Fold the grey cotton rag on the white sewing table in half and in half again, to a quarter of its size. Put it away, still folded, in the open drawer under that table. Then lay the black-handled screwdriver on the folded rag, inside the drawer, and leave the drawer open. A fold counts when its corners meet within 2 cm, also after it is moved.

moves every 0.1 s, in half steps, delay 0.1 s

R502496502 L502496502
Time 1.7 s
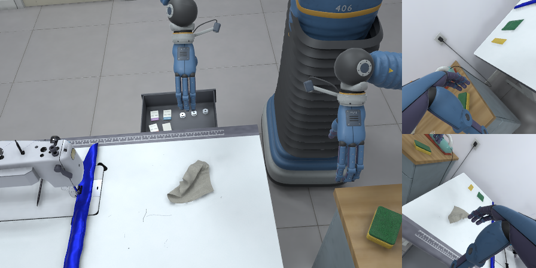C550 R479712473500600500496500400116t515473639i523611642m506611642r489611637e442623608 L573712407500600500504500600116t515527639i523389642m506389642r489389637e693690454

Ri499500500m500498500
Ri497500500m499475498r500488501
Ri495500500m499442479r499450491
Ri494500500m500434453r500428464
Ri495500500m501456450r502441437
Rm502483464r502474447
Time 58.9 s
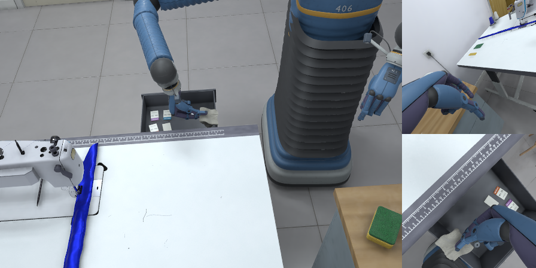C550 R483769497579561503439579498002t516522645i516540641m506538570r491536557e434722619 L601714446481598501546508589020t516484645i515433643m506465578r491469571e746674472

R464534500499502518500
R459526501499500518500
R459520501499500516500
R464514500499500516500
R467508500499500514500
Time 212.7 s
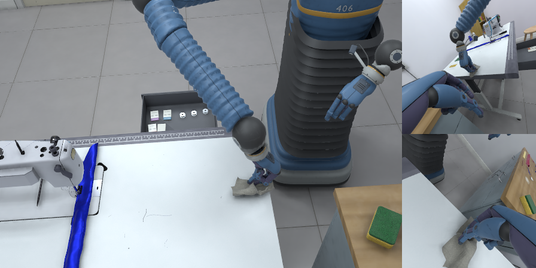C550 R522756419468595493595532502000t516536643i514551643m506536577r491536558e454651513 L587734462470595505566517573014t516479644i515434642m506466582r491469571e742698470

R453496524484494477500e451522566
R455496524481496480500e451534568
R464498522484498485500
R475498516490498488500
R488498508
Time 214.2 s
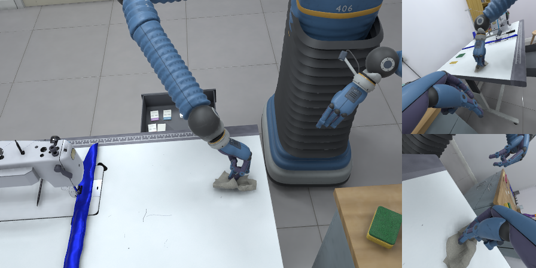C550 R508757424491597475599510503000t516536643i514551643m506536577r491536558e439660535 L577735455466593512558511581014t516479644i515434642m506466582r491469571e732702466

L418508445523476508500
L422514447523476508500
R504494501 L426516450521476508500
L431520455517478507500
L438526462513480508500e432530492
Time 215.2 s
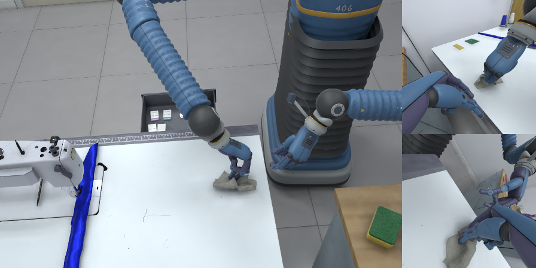C550 R509757424491597475599510503000t516536643i514551643m506536577r491536558e439660535 L539748432448582525525486596014t516479644i515434642m506466582r491469571e695716458

L487506496502496502500
hold
hold
L502496500
L500498500
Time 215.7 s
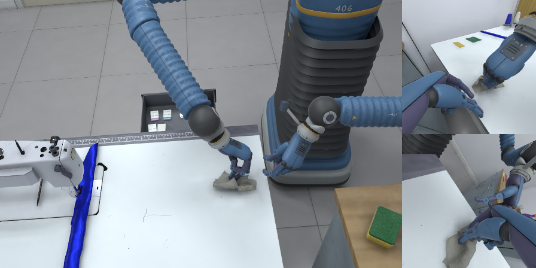C550 R509757424491597475599510503000t516536643i514551643m506536577r491536558e439660535 L534750430445580525521484596014t516479644i515435642m506466582r491469571e691719458

L489500494
L478502486e470498497
L471504481e464498498
L471506479e462502499
R502496502 L479510484e469508501
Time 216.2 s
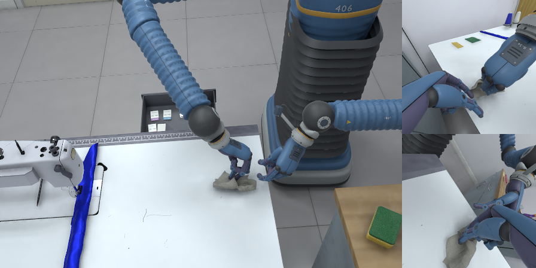C550 R509757424491597475599510503000t516536643i514551643m506536577r491536558e439660535 L529752426446580525521484596014t516479644i515434642m506466582r491469571e686719458

L485516493e477514502
L492518499e485516503
L496516499e487514504
L498508500e491512504
L500502502e491506503
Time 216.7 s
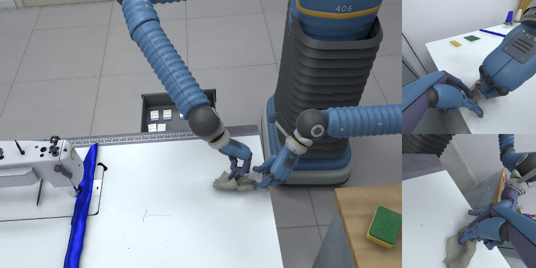C550 R509757424491597475599510503000t516536643i514551643m506536577r491536558e439660535 L526757424446580525521484596014t516479644i515434642m506466582r491469571e682721458

Le494502501
hold
hold
L500498502t499503500m501500499
L499500504
L499502504i500500501
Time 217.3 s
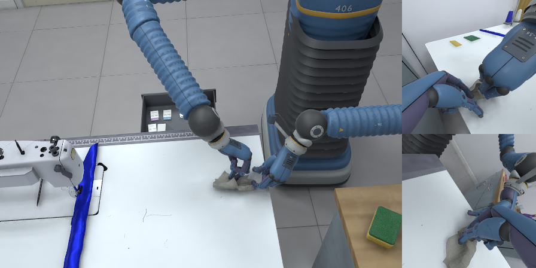C550 R509757424491597476599510503000t516536643i514551643m506536577r491536558e439660535 L526757424445580525521485596015t516480644i515435642m506466581r491469571e682721458

L499502504
hold
hold
R500510500504502501500 Li499498501
R499526496508502499500 L499502504
R499542496512502500500e520504459 L499504504i499497501
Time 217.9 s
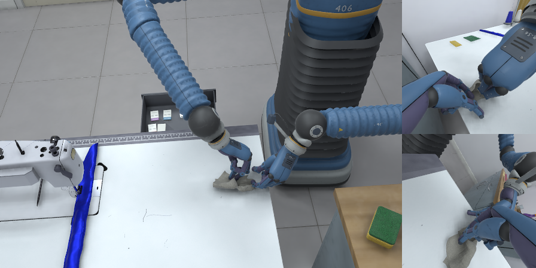C550 R509757424491597476599510503000t516536643i514551643m506536577r491536558e439660534 L525757424445580524521485597015t517481645i515437642m506466581r491469571e681721458

R495560493516502501500e528500446
R491578492518502503500m500500496e531506441 L498506500
R488594490518502503500 L496508499
R499504496500500500500 L499502496
L500502498500500500500
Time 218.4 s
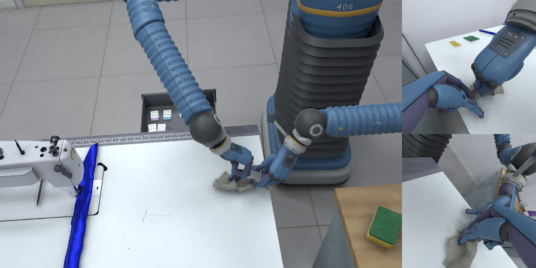C550 R509758423491598484599510503000t516534644i515548641m506536576r491536558e443656528 L525757425445580524521485597015t517481645i515436642m506466581r491469571e680722459

Li499496501
R501506504500500500500m500500496 Li499493502
R501506504 L503498505i498492502
Li499492502
Li499492502
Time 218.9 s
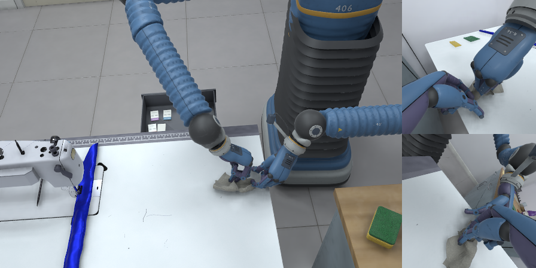C550 R509758422491598484600509503000t516534644i515549642m506536575r491536558e443656528 L525758424445580524521486597014t517481645i515438641m506466581r491469571e681722458

L502502502
R501506504
L500504502i499493502
Li499493502
Li499492502
R500502502502500500500
R498490500508502501500
R496476497512502500500 L500506502
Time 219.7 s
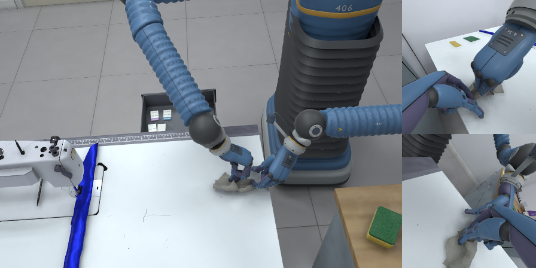C550 R509757422491598485599510503000t516534644i515549642m506536575r491536558e443656528 L525758424445580524521486597015t517481645i515436641m506466581r491469571e681722458

R495462493516502501500t500515498i502488495 Li498491503
R496458491518502501500t500510499i502492497m500500496
R499460486522502502500t499508499i501494498r500499501 Li498490503
R500466480524502502500r500499502 Li499490503
R503470472526502503500m501500496r500499502
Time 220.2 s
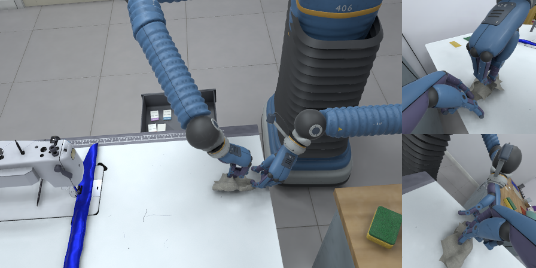C550 R507749420490599502599510503000t516535644i515550642m506536574r491535558e447652523 L525757425445580524521486597015t517481645i515436642m506466581r491469571e681722458

R504476468528502501500r500499502 Li499490503
R506478469530502501500 Li499489503
R505482470526504501500
R506486479520502502500m500499497
R502490486512502502500
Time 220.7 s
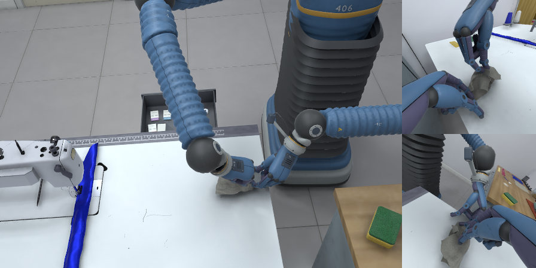C550 R508744413490596527599510502000t516535644i515550643m507536573r491534561e459650507 L525757424445580524521486597015t517481645i515436642m506466581r491469571e681722458

R503492494506500501500 L499506504i498488503
R500494500502500500500
L500506502i498488502
hold
R504498501
R505498495500502502500t499509499i501492497m500500496
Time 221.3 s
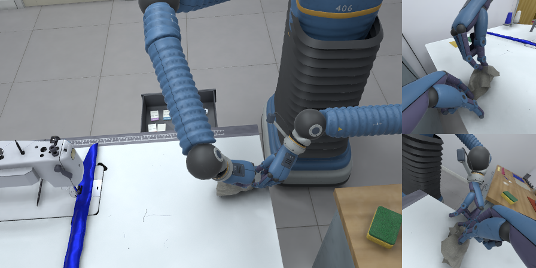C550 R508743412489594531599510503000t516535644i515550643m506536573r491534561e462650503 L525757425445580524521486597016t517481645i515435642m506466581r491469571e681722458

R505498485502506502500r500500499
R504500476504510503500r500501499 L502506500
R505502470505512505500
R506504469505512505500m501500496r500501499e535508464
R508504469505512505500e531518465
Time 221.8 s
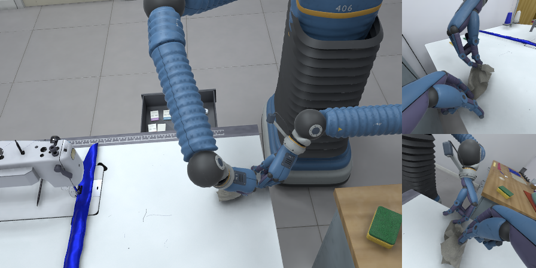C550 R509744407489593535599513496000t516535644i515550643m506536572r491535560e466651499 L525757425445580524521486597016t517481645i515435642m506466581r491469571e681722458

R507504471504512503500e521528471
R507508475504512503500e517536473 L500508502
R506508477504512503500e517534475
R506510477504512503500 L502506502i498490503
R508508477504512503500
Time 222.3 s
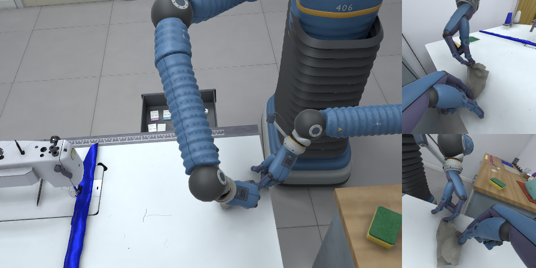C550 R511746399491591540598516485000t516535644i515550643m507536572r491535559e471656493 L525757424445580524521486597016t517481645i515434642m506466581r491469571e681722459

R508508479504512503500
R505504485 Li498491502
R503500494
R502498500500502500500
R502496502
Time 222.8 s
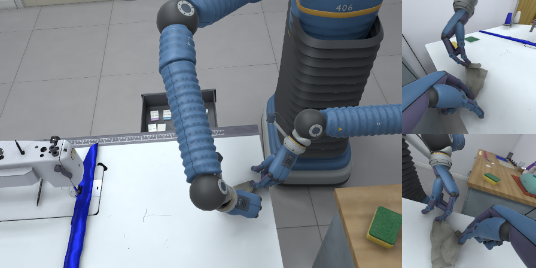C550 R512748395493590542596517479000t516535643i515550643m507536572r491535559e474658489 L525757425445580524521486597016t517481645i515434643m506466581r491469571e681722459

hold
R502502500 Li499492502
R500510498
R501518496
R503520494502498500500
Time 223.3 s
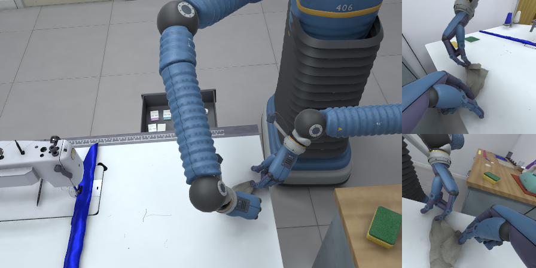C550 R512750395493590543596517478000t516535643i515550643m507536572r491535559e475659489 L525757425445580524521486597016t517481645i515434643m506466581r491469571e681722459

R503514496e522516480
Li498493502
hold
hold
hold
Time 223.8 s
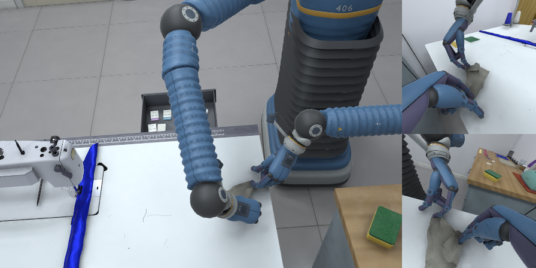C550 R512753394493590543596518479000t516535643i515550643m507536572r491535559e477661487 L525757424445580524521486597016t517481645i515434642m506466581r491469571e681722458

Rt499507500i501493497m500500497
Rt499498500i501501498m500499502r500498505 Li499493501
Rt499488501i500509499m500499506r500498507
Rt499485501i500512500m500501505r500498507
Rt498487501m500501504r500498506
Rt498493500m500500503r500498505
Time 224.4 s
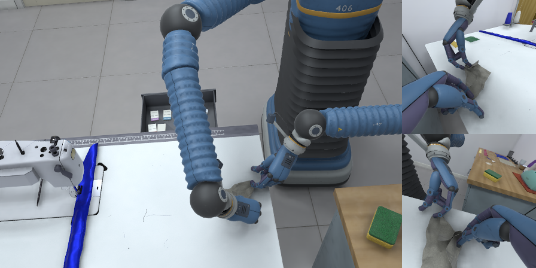C550 R512753394493590543596518479005t517527644i515559642m506534576r491533566e477661487 L525757424445580524521486597016t517481645i515434642m506466581r491469571e681722458

Rm500500503r500499503 Li498494502
hold
Rm501500503
Li499494502
hold
Li499495502
R500490498500504500500
R497476493500512500500
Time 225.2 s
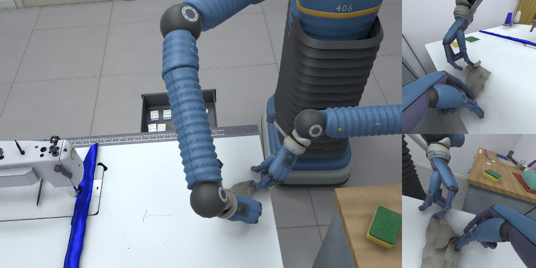C550 R512753394493590544596518479012t517521645i515563642m506533579r491531571e477661487 L525757424445580524521486597016t517481645i515435642m506466581r491469571e681722458

R491464492500524500500e480512511
R480458498500534498500e465512524
R466464508501542496500
R454466518503546494500
R450478528505548493500
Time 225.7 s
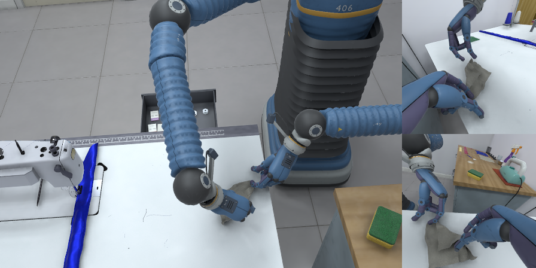C550 R507745393507589544587516453012t517521645i515563642m506533579r491531571e469659494 L525757424445580524521486597016t517481645i515435642m506466581r491469571e681722458

R452482530506548491500
R455486535504548491500
R461492538503548492500
R466496541503548494500t498499499m500501502
R472502542503546494500
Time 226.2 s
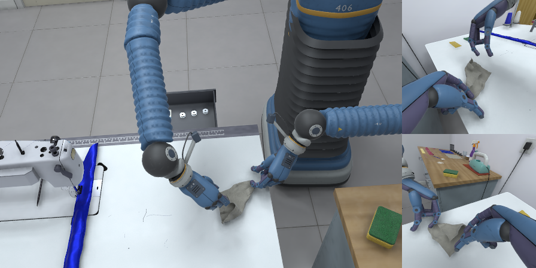C550 R496742402533586539559513421013t517521645i515563642m506533579r491531571e452657513 L525757424445580524521486597016t517481645i515435642m506466581r491469571e681722459

R478506543503546494500t499499499 L502506502i498495502
R482508542503544494500m500501502
R487508536501536496500
R493506527500526498500e484496534
R499502516500516498500
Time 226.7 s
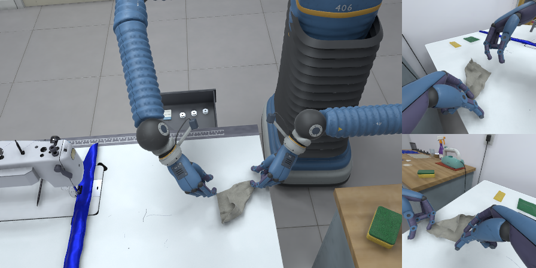C550 R491744411549583525526513404011t517523644i515563642m506534580r491531571e441655533 L525757424445580524521486597016t517481645i515435643m506466581r491469571e681722459

R501498506
Rm500501502
Li499495501
Rt499496498 Li499495501
R504498501 L502498502502500498500
R509506497502500500500 L500482498
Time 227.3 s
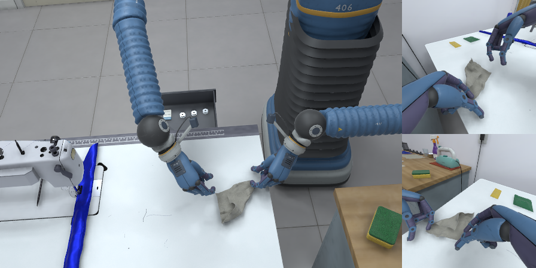C550 R491745412551583523521513403010t517524644i515563642m506535581r491531571e439654536 L525757424445580524521486597016t517481645i515435642m506466581r491469571e681722459

R513514494504500499500 L496466487505500497500
R516520493 L488452477505500495500i500501500
R518524493502500498500 L479458470505502493500i501504499e451458489
R516522493502500498500 L466472463504504491500i501504499
R511518496502500498500 L459484458504504487500
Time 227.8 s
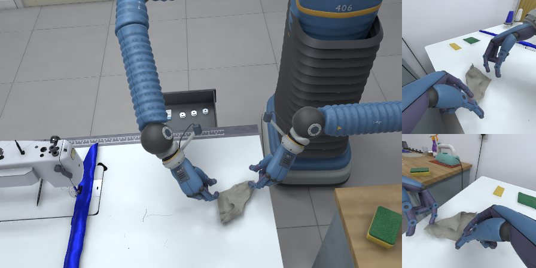C550 R494750410552582525522515404009t517525644i515563642m506535581r491531571e441656532 L522750420448581527521482596017t517481645i514432643m506466581r491469571e676715457

R507514497m499500502 L455488457504504487500e410466502
R506512499 L455488457504506487500e410442502
R506512499 L457490458504506487500e408422504
R506512501 L462490461504504489500e411434508
R506512501 L471490468501502492500e421468512
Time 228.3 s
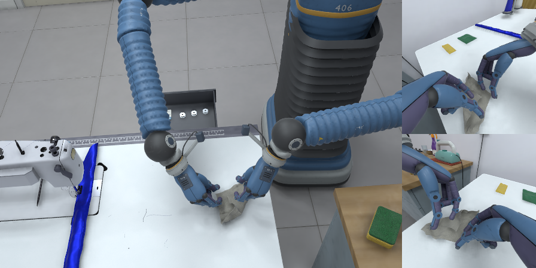C550 R495755409553581526522516404009t517525644i515564643m505535582r491531571e442658528 L510748408460585534524474594016t517481645i515434643m506466581r491469571e655700456

R506508501 L481494480501500494500
Rt498494499m501500500 Lt498501499
Lm500499500
Rt498495499
hold
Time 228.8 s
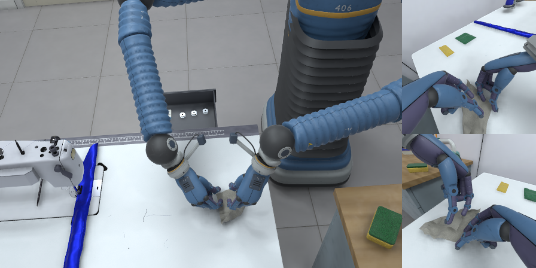C550 R496757408553581526522516404010t517524644i515562642m506534582r491531571e443659527 L506747404464586536523471593015t517480644i515434643m506466581r491469571e645695458

Rm500500499 Lt499503499
R502500502
Rt498497500
R503500505
Rt499497500i499502501
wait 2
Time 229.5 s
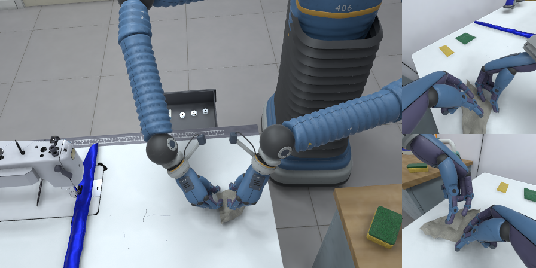C550 R496757409553581525522516404012t516521644i515562642m506534581r491531571e443659527 L506747404464586536523471593014t517479644i515434643m506465582r491469571e645695458

Ri499503501 L497506495498502502500
L492516490
R504502503 L493524493
L500526500
L508524503
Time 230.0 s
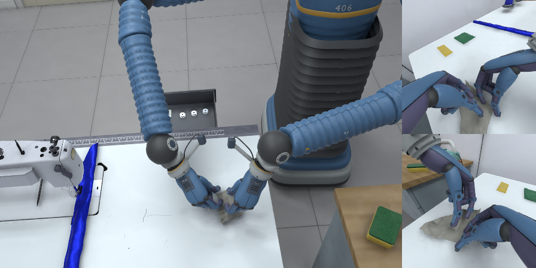C550 R496757408553581525522516404012t516521644i515562642m506534581r491531571e443659527 L504752402464586535524472593014t517479644i515434643m506465582r491469571e643697459

Ri499504501 L511516504503500496500
L517504505505502493500
R501500504i499505502 L521498508506504491500
L527494507506504489500t498503500m500500499
Ri498505502 L527494507508504487500e483488503
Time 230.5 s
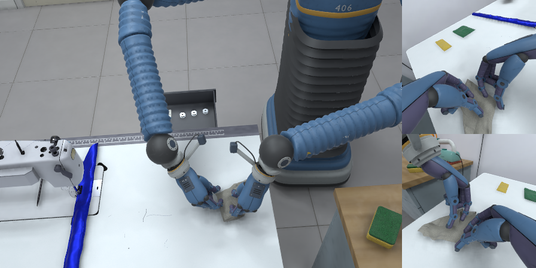C550 R496757409553581525522516404012t516521644i515562642m506534581r491531571e443659527 L508755403469587539524468591014t517479644i515434643m506465582r491469571e644699459

R504502503 L526494505508504487500
L526494505506504489500
L526496503506502491500
R501502504i499506502 L527496497
L525496494
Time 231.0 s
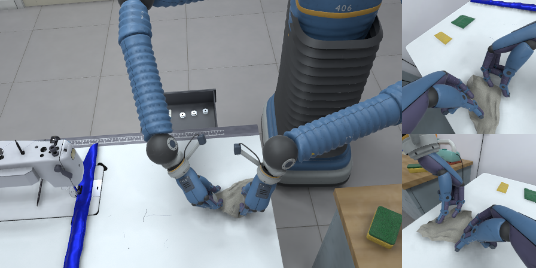C550 R496757408553581525522516404012t516521644i515562642m506534581r491531571e443659527 L516755404479587545523460589016t516481645i515434643m506466581r491469571e644697458

L526496492
Ri499506502 L526496490
Ri499507502 L526496488
L526496490
L526496490
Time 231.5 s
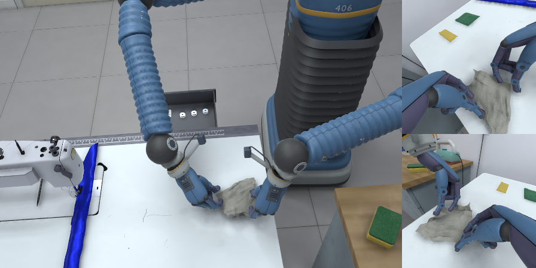C550 R496757409553581525522516404012t516521644i515562642m506534581r491531571e442659528 L522755401479587545523460589016t516481645i515435643m506466581r491469571e649697457

Ri498507502 L526496488
L526498490
L526498492e502502498
L524496492e498498498
Ri499508502 L515494495
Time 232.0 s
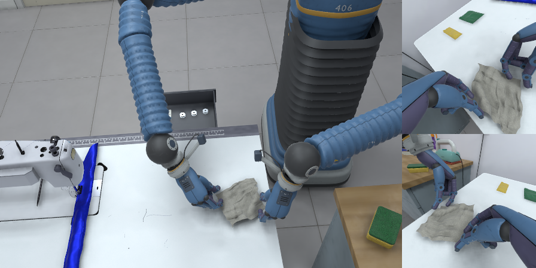C550 R496757409553581525522516404012t516521644i515562642m506534581r491531571e442659528 L529755398479587545523459589016t516481645i515435643m506466581r491469571e655697456

R502502502
hold
Ri498508502
hold
L501492504
L501482514
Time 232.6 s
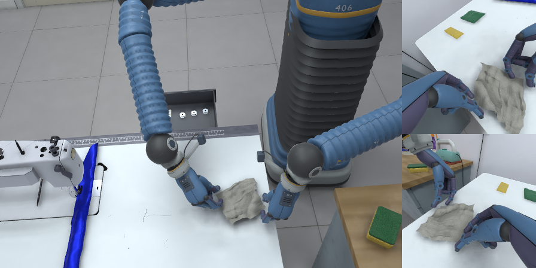C550 R496757409553581525522516404012t516521644i515562642m506534581r491531571e442659527 L530755398479587545523459589016t516481645i515435643m506466581r491469571e656697456

L500480520
Ri498509502 L496494524
L496508520
L504512511
L514508501
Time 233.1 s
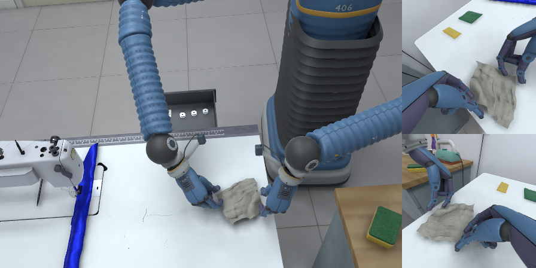C550 R496757409553581525522516404012t516521644i515562642m506534581r491531571e442659527 L529754402479587545523460589016t516481645i515435643m506466581r491469571e658697455

L521502496
L523498494
L523496494t499501499
L519496497
L512496500
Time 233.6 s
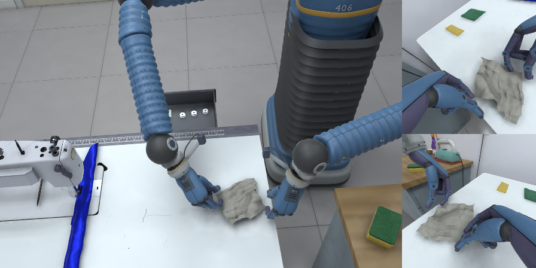C550 R496757409553581525522516404012t516521644i515562642m506534581r491531571e442659527 L534755401479587545523460589015t516480644i515435643m506466581r491469571e662698455

Ri499509502
hold
hold
L494484501
Ri498510503 L486474499
L476474500e457486504
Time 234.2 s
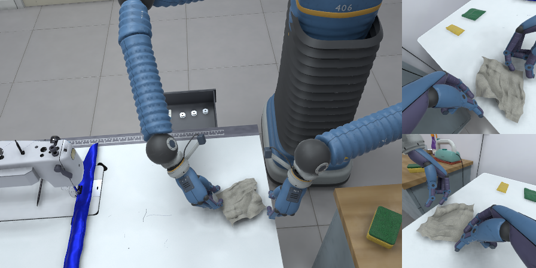C550 R496757409553581525522516404012t516521644i515562642m506534581r491531571e442659527 L534755401479587545523459588014t516479644i515435643m506466581r491469571e662698455

L467484502
L471498503m501500500
L484512501m500500501
L494518501t499503499
R504502503 L498516502
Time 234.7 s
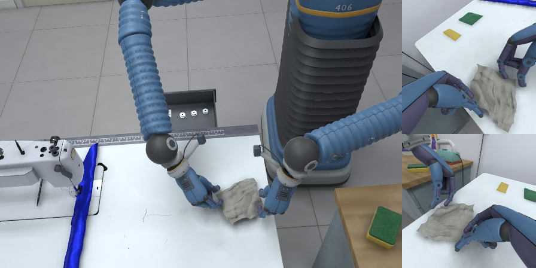C550 R496757409553581525522516404012t516521644i515563642m506534581r491531571e442659527 L527753401479587545523459588014t517479644i515435643m506466581r491469571e655696456

Ri498510502 L500508502
Lm500500499
R502500502
hold
R502502502 L502498502t498503500m501500499
L502500502
L501502504
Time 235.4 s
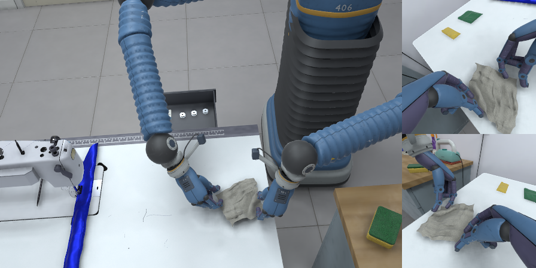C550 R496757409553581525522516404013t516521644i515564642m506534581r491531571e442659528 L527756401479587545523460589015t516480644i515435643m506466581r491469571e654697456

L508502503
Ri499508502 L514502501i500499500
L517502497
R504502501 L517504497i499497501
Ri498507501 L518504499i499496501
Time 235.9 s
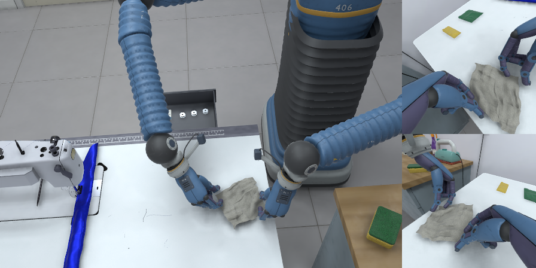C550 R496757409553581525522516404013t516521644i515564642m506534581r491531571e442659528 L528756400479587545523460589014t516481645i516438641m506466581r491469571e656698456

R504502503 L518504499i499494502
L517504497i499493502
L517504497500500498500i499492503
Li499491503
Ri499506502 Li499490503
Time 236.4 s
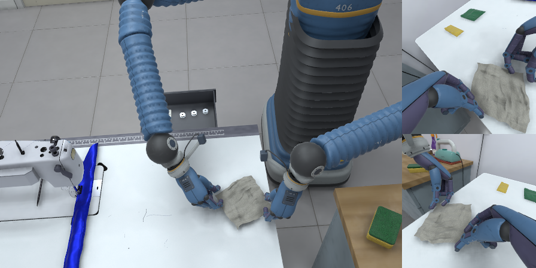C550 R496757409553581525522516404013t516521644i515564642m506534581r491531571e442659527 L532757399479587545523460589013t516481645i516440641m506466581r491469571e659699455

Li498489503
Li498488503
R502500502t499497500i499508502 L504502503i498487503
R502494502 L504488503i498486504
R502486502 L504474503500498500500i498485504
R504474501 L501470508496492501500
R507466497i500502500 L498472514489482502500i500497500
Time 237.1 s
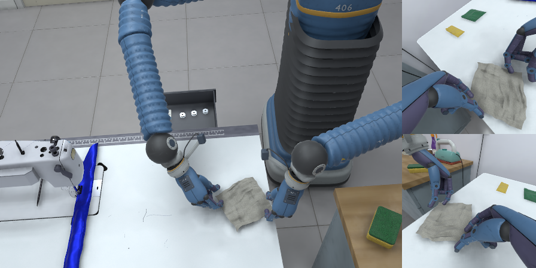C550 R496756409553581525522516404017t516519645i514569644m506534581r491531571e442659528 L533755399479587545522460589019t516481645i514428644m506466581r491469571e660698455

R511468494496494501500i501495499 L496476522483470503500i501507498
R514476490491488504500i501494499 L496482524479460504500i501510498e515476497
R517484483489484506500i501495499 L493488525477458506500i501508498e507476497
R523486476486480508500 L489490528477458506500
R525486472486478508500 L489490528477456506500
